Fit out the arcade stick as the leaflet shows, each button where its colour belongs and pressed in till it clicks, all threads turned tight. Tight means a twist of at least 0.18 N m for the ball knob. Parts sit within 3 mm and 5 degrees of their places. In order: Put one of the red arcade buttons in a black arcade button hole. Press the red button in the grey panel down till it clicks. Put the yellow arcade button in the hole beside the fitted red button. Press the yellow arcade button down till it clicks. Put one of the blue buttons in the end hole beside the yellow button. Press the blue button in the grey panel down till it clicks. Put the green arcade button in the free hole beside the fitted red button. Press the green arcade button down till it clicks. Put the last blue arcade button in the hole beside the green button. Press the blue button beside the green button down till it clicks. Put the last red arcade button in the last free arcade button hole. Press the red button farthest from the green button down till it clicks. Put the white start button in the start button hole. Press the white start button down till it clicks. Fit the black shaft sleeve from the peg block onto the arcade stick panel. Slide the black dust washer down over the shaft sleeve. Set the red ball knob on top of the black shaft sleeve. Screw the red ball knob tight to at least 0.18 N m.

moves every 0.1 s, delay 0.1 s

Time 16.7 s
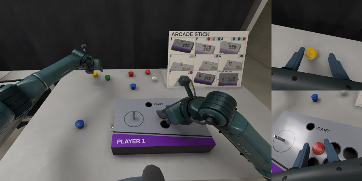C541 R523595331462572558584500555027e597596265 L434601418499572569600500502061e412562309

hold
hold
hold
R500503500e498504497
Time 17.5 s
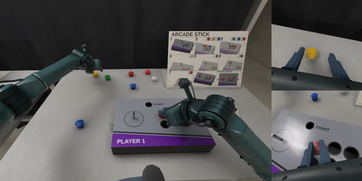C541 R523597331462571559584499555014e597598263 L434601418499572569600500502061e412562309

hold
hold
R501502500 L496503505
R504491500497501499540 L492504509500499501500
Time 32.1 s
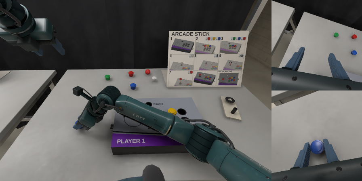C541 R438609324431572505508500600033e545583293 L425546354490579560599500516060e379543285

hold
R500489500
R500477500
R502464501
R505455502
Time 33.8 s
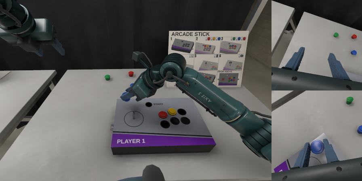C541 R492583340437571530543500590033e589577290 L425546354490579560599500516060e379543285

R553502498500510500500
R553503495500510500500
R552502492500511500500
R552502489500512500500
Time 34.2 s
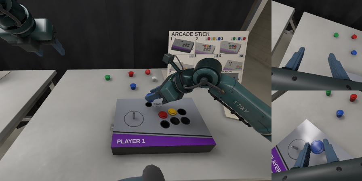C541 R516584339442572539556500583033e606577277 L425546354490579560599500516060e379543285

R551502486500511500500e532497461
R549502484499511500500e531494459
R547504482499512499500
R541506481500511499500
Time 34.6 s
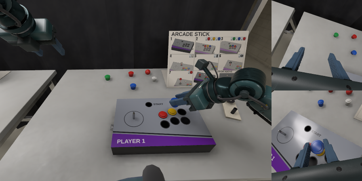C541 R538585332450572549570501571033e621574258 L425546354490579560599500516060e379543285

R527512487500509500500
R513516495500508500500
R504511499
R500504500
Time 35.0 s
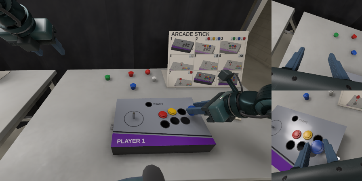C541 R549590328458572555579500561033e625572249 L425546354490579560599500516060e379543285

hold
hold
R496501505
R492502511
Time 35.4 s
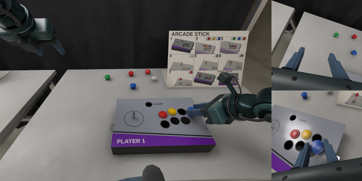C541 R548591329458572555579500561033e625573250 L425546354490579561599500516060e379543285

R490503514
R490504513
R492505509
R495505506
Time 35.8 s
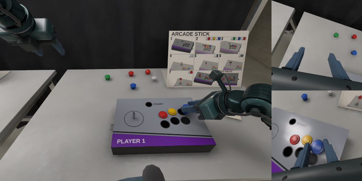C541 R544592334458572555579500561033e620577256 L425546354490579560599500516060e379543285

R498506504
R500508502
R500510500
R500511499
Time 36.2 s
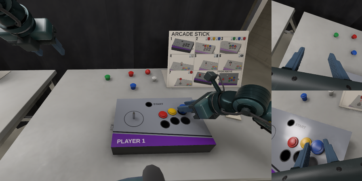C541 R543596335458572555579500561033e620578256 L425546354490579560599500516060e379543285

R500508499
hold
hold
hold
hold
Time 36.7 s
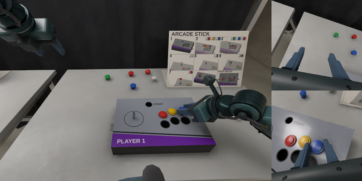C541 R543598335457572555579500561033e620579255 L425546354490579560599500516060e379543285

hold
R501500499
hold
hold
R501500500500500500510
R501500500500500500507
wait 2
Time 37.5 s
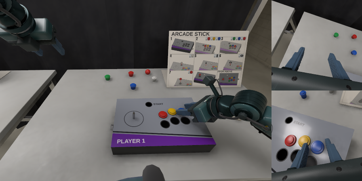C541 R543598335457572555579500561040e620579255 L425546354490579560599500516060e379543285

R500496500
R500489499
R500487499500500500474
hold
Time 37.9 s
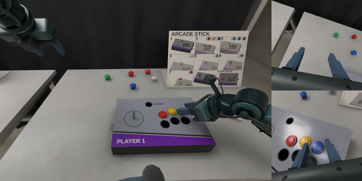C541 R543595334458572555579500561035e620578256 L425546354490579560599500516060e379543285

hold
hold
hold
hold
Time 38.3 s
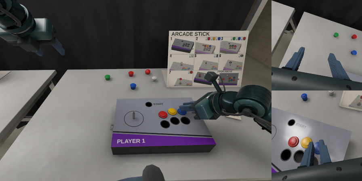C541 R543594334457572555579500561014e620578256 L425546354490579560599500516060e379543285

R500503500
R500508500
R500512500
R500512501
R500511500
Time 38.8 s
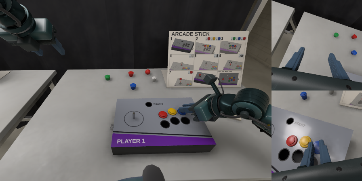C541 R543597335457571556579500561014e620579255 L425545354490579561599500516060e379543285

R500511500
hold
hold
hold
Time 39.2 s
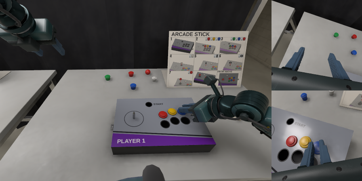C541 R543597335457570557579500561014e620579254 L425546354490579561599500516060e379543285

R502499499 L504506508501501500500
R504488499497501499540 L508513516
R509476499498506499540 L512520524501502500500
R517471496498511499540 L516525529501503500500
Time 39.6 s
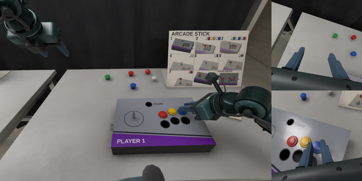C541 R545592334460572556582500558028e621576256 L428551360491578562599500514060e381545287

R524476495499515500532 L518528532502504500500e510509512
R529482495498517500500 L518530534502504500500
R531484494498518500500 L518530535502504500500
R531484494498519500500 L519530534502504500500
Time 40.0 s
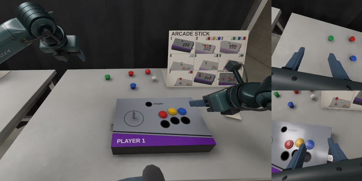C541 R559581332477574563595502532060e625570253 L436565377495577564600500508060e387550294

R532485493498519499500 L519530534503503500500
R532485492498518499500 L519530535503503500500
R532484492498519500500 L519531535502504500500
R532484493498519500500 L519531535502504500500
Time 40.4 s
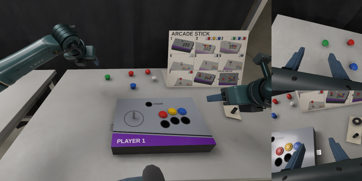C541 R572575329494576565600502507060e628565249 L443577391498575566600500503060e396556301

R531485493498519500500 L518530535503504499500
R532485492498519500500 L518530534503504500500
R531485492498518499500 L517529531502503500500
R529486492498517499500 L515528527502503500500
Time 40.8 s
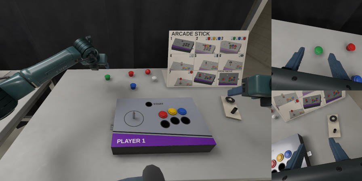C541 R586569326513578562598501479060e630560248 L451590406502573568600500498060e408561307

R523489494498513500500 L509525518502503500500
R516493495498509500500 L504520507502502500500
R508496497499505500500 L501511502
hold
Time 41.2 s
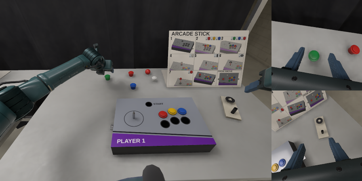C541 R593565324522579557593500464060e630558248 L453598411503572569600500495060e413564309

L500500500
hold
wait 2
L499509503
L498517506
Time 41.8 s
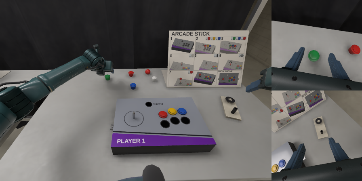C541 R593565324522579557593500464060e630558248 L453599411503572570600500495060e413564309

L498520505499500500500
L499517503
L500510501
hold
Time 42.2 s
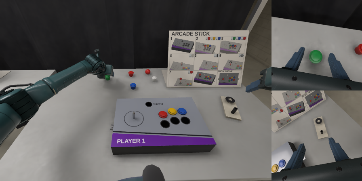C541 R593565324522579557593500464060e630558248 L452607413504572569600500495060e415567309

hold
L500500500500500500460
L500500500500500500460
L500500500500500500460
